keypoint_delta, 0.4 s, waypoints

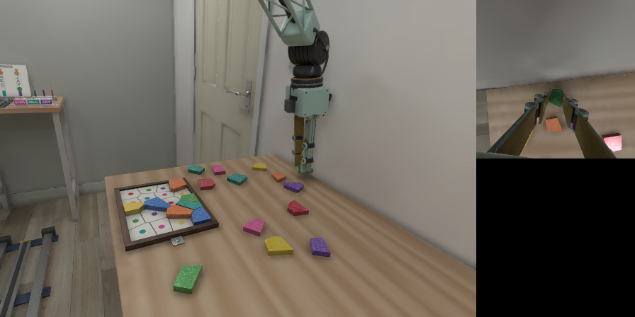R 230 301 770, 12 99 3, 24 0 -97, 38. Camera 356, 3 37 93, 100 -7 0

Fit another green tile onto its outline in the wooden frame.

R475468486483500497509500517
